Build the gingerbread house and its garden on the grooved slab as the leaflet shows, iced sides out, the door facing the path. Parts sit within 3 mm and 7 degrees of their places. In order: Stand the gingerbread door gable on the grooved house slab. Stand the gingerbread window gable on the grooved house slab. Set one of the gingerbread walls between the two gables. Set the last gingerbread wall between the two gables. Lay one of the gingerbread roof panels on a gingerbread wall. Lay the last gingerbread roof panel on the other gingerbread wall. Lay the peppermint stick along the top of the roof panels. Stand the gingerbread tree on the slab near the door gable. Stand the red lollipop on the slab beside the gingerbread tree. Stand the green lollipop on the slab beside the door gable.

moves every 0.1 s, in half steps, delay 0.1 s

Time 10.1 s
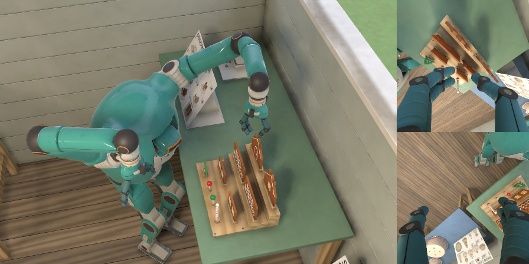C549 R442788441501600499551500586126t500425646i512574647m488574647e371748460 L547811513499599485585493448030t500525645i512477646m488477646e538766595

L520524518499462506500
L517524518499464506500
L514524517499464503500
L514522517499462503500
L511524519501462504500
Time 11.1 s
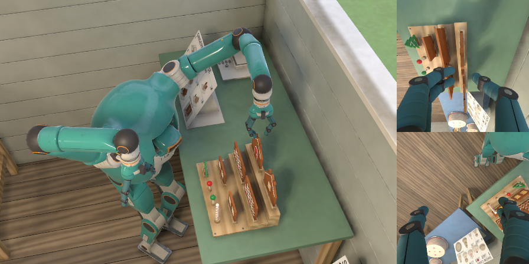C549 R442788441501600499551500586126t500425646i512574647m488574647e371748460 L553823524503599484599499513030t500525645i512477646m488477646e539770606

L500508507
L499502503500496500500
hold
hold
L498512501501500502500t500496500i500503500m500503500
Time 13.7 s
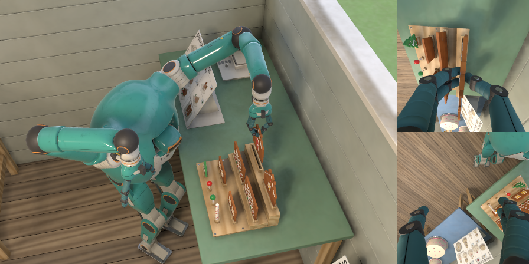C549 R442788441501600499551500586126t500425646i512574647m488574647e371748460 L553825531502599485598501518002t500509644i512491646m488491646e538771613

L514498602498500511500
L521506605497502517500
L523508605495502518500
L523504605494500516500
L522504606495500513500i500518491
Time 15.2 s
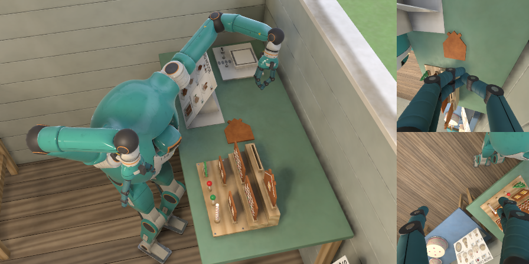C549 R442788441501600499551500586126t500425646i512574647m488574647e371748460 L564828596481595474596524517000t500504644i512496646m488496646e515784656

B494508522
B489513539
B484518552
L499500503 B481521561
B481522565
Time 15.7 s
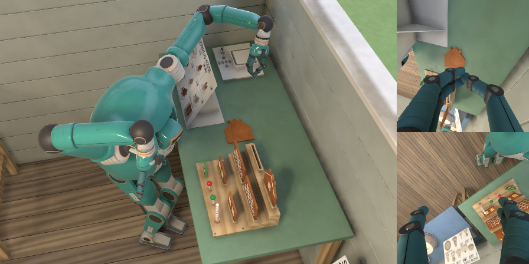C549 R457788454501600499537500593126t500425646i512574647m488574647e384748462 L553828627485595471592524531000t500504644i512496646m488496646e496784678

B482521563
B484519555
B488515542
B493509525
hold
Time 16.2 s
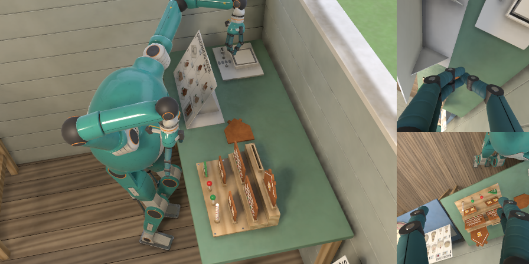C549 R471787473501600499520501598126t500425646i512574647m488574647e399748467 L534828660491595469585524548000t500504644i512496646m488496646e469784700

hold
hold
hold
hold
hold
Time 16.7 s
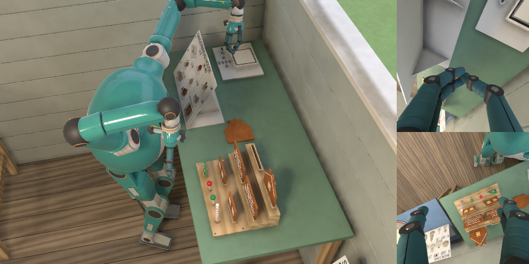C549 R471788472501600499520500598126t500425646i512574647m488574647e398748467 L534828659491595469585524548000t500504644i512496646m488496646e469784700

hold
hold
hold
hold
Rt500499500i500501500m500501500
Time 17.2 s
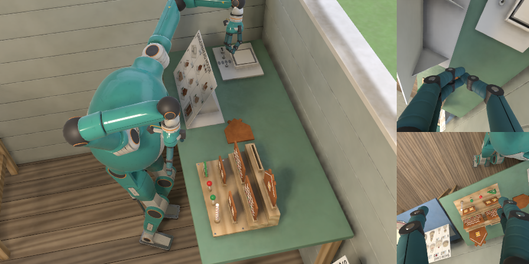C549 R471788473501600500520500598126t500425646i512574647m488574647e398748467 L534828659491595469585524548000t500504644i512496646m488496646e469784700

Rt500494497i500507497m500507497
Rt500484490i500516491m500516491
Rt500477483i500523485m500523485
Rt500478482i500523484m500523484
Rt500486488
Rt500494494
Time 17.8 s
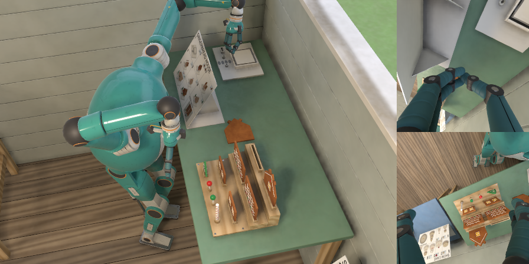C549 R471788472501600500520500598126t500402629i512598632m488598632e398748467 L534828659491595469585524548000t500504644i512496646m488496646e469784700

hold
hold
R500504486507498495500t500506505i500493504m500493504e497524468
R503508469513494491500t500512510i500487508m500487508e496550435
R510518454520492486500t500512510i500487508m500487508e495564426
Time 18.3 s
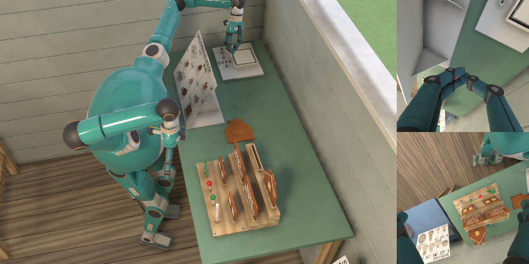C549 R471789470504600505518495598126t500403630i512596633m488596633e398753460 L534828660491595469585524548000t500504644i512496646m488496646e469784700

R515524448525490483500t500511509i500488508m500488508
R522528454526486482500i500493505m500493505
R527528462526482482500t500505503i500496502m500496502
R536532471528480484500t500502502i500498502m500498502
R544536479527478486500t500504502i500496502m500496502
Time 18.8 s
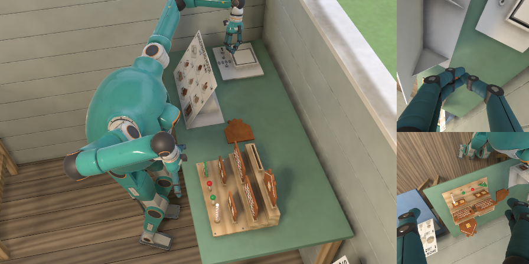C549 R478796458518593531500468595126t500414639i512585640m488585640e398768446 L534828659491595469585524548000t500504644i512496646m488496646e469784700

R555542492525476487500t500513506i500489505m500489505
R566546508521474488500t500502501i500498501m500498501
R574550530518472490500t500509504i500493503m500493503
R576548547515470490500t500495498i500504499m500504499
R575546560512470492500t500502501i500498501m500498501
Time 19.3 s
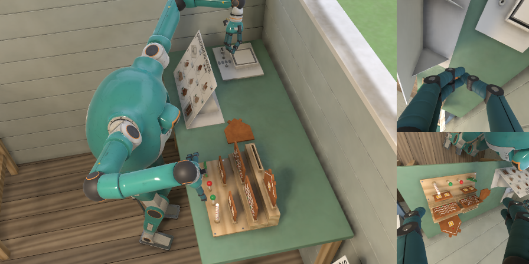C549 R496809463515583553473452583126t500423643i512578643m488578643e417785434 L534828659491595469585524548000t500504644i512496646m488496646e469784700

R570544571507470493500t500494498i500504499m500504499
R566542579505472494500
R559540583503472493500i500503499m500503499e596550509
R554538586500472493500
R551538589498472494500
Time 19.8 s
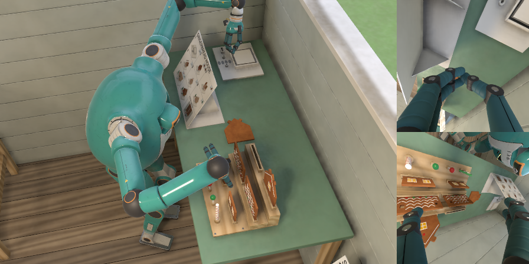C549 R514820485504580559448451570126t500417641i512582642m488582642e445803434 L534828659491595469585524548000t500504644i512496646m488496646e469783700

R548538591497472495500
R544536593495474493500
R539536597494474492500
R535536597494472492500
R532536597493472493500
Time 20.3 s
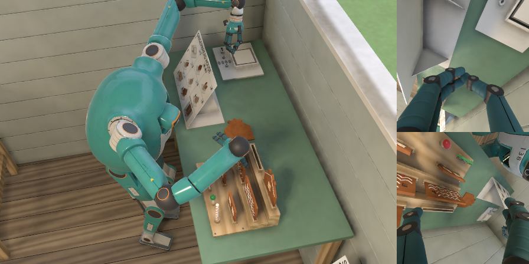C549 R526831511493583555429457556126t500417641i512582642m488582642e470811445 L534828659491595469585524548000t500504644i512496646m488496646e469784700

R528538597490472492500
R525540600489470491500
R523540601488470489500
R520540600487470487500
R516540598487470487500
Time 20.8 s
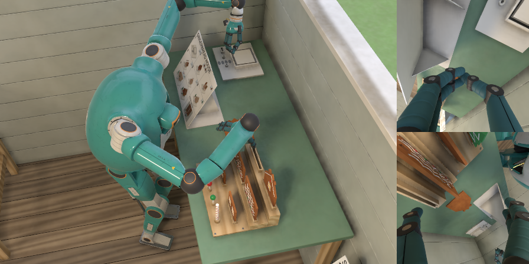C549 R533842538486590542412469537126t500417641i512582642m488582642e489813466 L534828659491595469585524548000t500504644i512496646m488496646e469784700

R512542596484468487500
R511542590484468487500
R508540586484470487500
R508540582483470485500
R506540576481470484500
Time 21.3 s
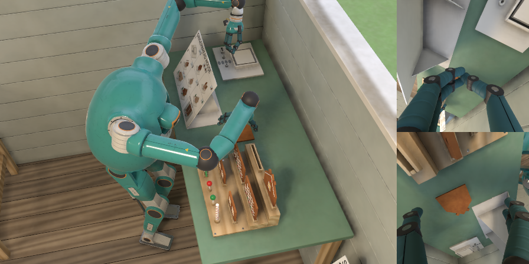C549 R536853562487597522402484512126t500417641i512582642m488582642e500813490 L534828659491595469585524548000t500504644i512496646m488496646e469784700

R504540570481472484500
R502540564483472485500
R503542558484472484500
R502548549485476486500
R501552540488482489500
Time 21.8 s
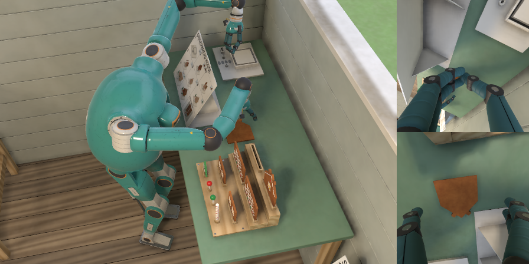C549 R537865579497600503401498487126t500417641i512582642m488582642e503812511 L534828659491595469585524548000t500504644i512496646m488496646e469784700

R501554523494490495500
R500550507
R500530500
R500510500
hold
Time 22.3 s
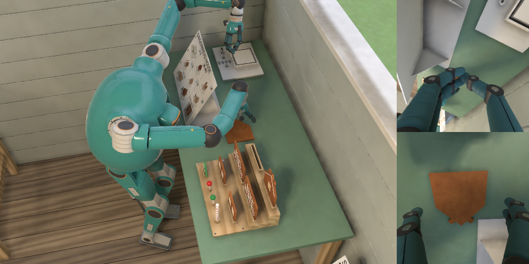C549 R538875581499600500401500483126t500417641i512582642m488582642e502817516 L534828659491595469585524548000t500504644i512496646m488496646e469784700

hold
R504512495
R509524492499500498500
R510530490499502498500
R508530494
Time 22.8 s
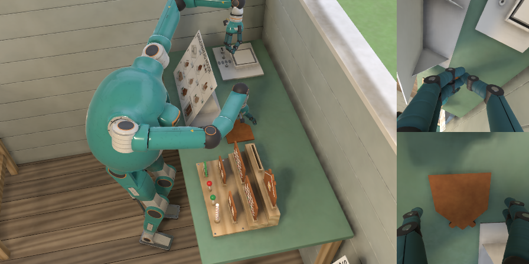C549 R539880580500600500401500484126t500417641i512582642m488582642e502819515 L534828659491595469585524548000t500504644i512496646m488496646e469784700

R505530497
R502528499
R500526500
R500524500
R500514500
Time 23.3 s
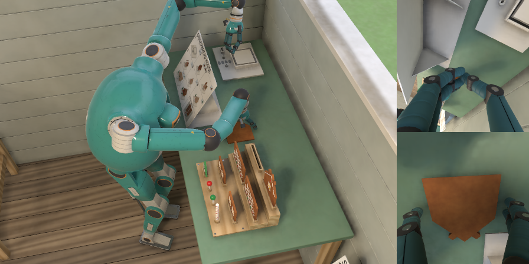C549 R540887580500600500401500484126t500417641i512582642m488582642e502823516 L534828659491595469585524548000t500504644i512496646m488496646e469784700

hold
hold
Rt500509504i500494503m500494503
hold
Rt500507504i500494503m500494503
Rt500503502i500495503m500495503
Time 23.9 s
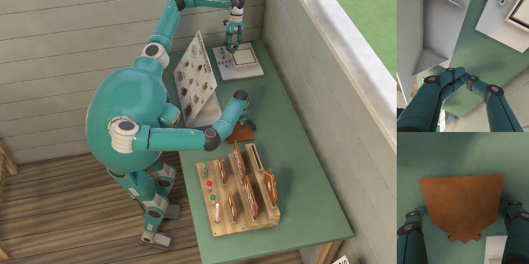C549 R540887580500600500401500484126t500422644i512579644m488579644e502823516 L534828659491595469585524548000t500504644i512496646m488496646e469783700

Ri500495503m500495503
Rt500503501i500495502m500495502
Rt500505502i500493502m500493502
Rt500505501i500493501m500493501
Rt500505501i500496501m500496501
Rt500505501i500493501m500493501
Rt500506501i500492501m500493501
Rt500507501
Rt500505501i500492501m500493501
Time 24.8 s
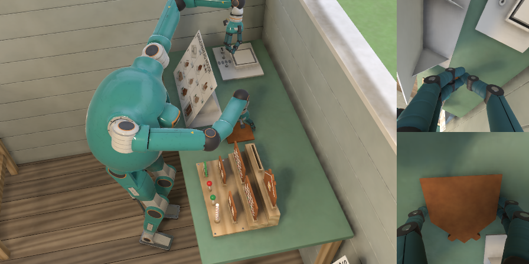C549 R540887580500600500401500484126t500426644i512571645m488571645e502823516 L534828659491595469585524548000t500504644i512496646m488496646e469784700

Rt500505502i500495502m500495502
Rt500508504i500493503m500493503
Rt500512504i500490503m500490503
Ri500490503
hold
Ri500490503
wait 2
R500504500 L503500493498506497500t500501500i500500499m500500499
R500496500 L507498485497514492500t500509501i500492500m500492500
R500480500 L510496476495520489500t500517501i500486500m500486500
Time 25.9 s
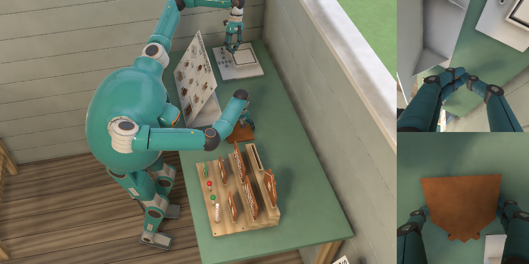C549 R540887580500600500401500484124t500428645i512569646m488569646e502822516 L535828658491594468587523545000t500505645i512496646m488496646e470784700

R502462499 L511496470494526487500t500517501i500482501m500482501
R503452498507498500500 L511496466494530485500t500513501
R503452498515496504500 L510496464493530483500t500507500
R503458498521496505500 L510496464493530483500
R506464498523496506500 L508496466493530483500
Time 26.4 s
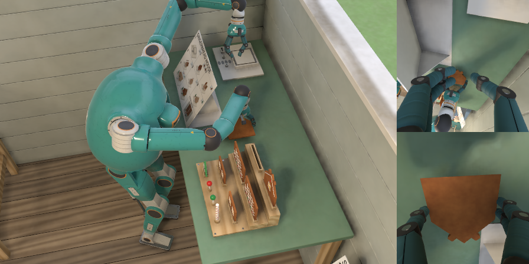C549 R540876580499600507402500482124t500428645i512569646m488569646e502818510 L538827650496593464597512520029t500524646i512478647m488478647e472783699

R507466500525496507500 L508496466493530483500
R507466500525494507500 L509496467493530483500
R509466499525494507500 L508496466493530483500
R509468499525496507500 L508494466493530483500
R511468498525496507500 L505494465493530483500
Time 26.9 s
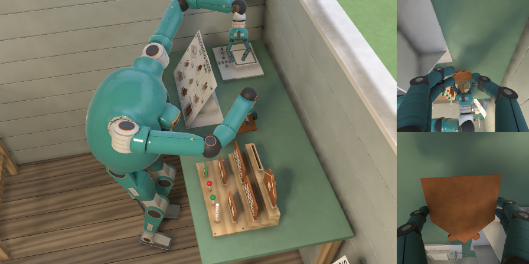C549 R542866580492595530403499477124t500428645i512569646m488569646e502819503 L540825640499591459599496490031t500525646i512477647m488477647e475783697

R509466499525494507500 L505496465494530480500
R509466499525494507500 L505496465494530480500
R509468499525496507500 L503496466495530482500
R507468500525496507500 L502496464495530482500
R507468500525496507500 L502494464494530480500
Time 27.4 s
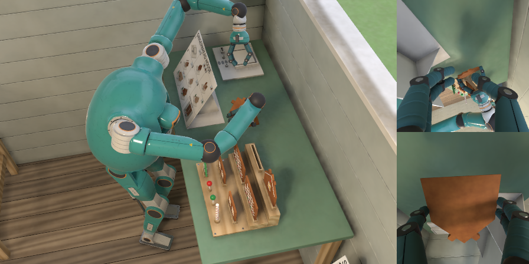C549 R544857580484585550404498472124t500428645i512569646m488569646e501821499 L541824630502589454590478463031t500525646i512477647m488477647e477783696

R507468500523496506500 L502494464492528481500
R509468499523496506500 L501494463494528480500
R509466499526494506500 L500494464494528480500
R509468499525494507500 L499496467494528480500
R508472502522496507500 L499496467494528480500
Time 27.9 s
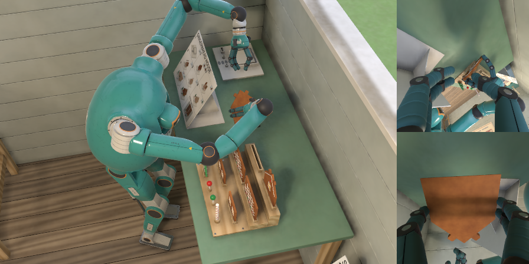C549 R546848580476570568405500467124t500428645i512569646m488569646e501823499 L542822620505585447571460442031t500525646i512477647m488477647e479783695

R506478501518498505500 L499494467495530479500
R503488501 L500494464494528477500
R502496499503500501500 L498494462493528478500
R500498500 L495494465494526480500e507494493
L495496467495524482500
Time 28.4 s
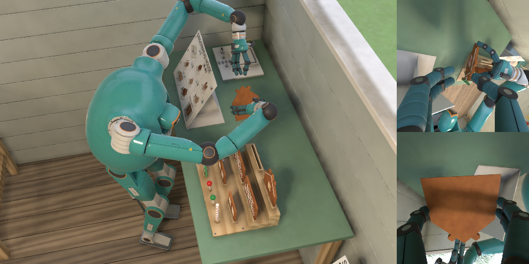C549 R547844581473562574406500466124t500428645i512569646m488569646e501824499 L541821610506580441543444429031t500525646i512477647m488477647e482782694

L496494473496520483500
L498496482497514488500
L499498491498508494500
hold
L500500500
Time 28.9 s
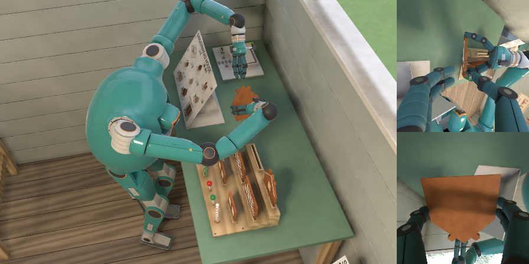C549 R547844581473562574406500466124t500428645i512569646m488569646e501824499 L540820605506578438527438426031t500525646i512477647m488477647e483782693

hold
L501502497
L503512486503500501500
L506524474507498503500
L507528468507498503500
L507530468506500501500
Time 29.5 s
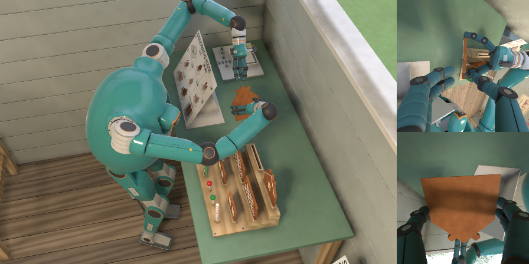C549 R547844581473562574406500466124t500428645i512569646m488569646e501824499 L541823601505580440528441424031t500525646i512477647m488477647e488782690

L504532471506500501500
L502532474
L501530477
L504530481
L502518489
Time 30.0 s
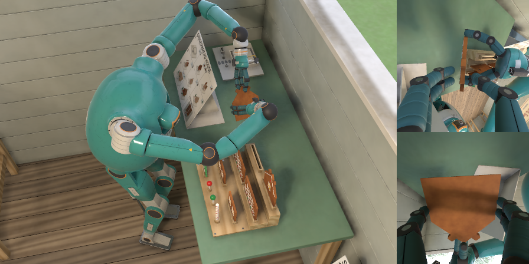C549 R547844581473562574406500466124t500428645i512569646m488569646e501824499 L542831594505582442529443423031t500525646i512477647m488477647e494784686

L499506496
hold
hold
Lt500496500i500505500m500505500
Ri500492502m500490503 Lt500495500i500506500m500506500
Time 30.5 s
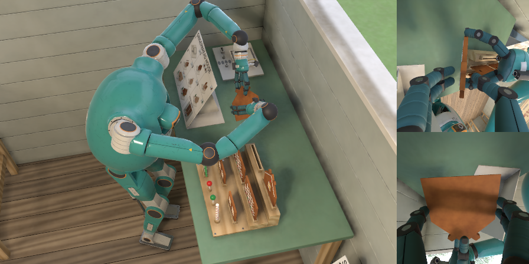C549 R547844581473562574406500466124t500428645i512569646m488569646e501824499 L542833593505581442529443423029t500524646i512478647m488478647e494784686

Lt500495500
Lt500495500i500506500m500506500
Lt500495500i500506500m500506500
Lt500495500i500506500m500506500
Lt500495500i500506500m500506500
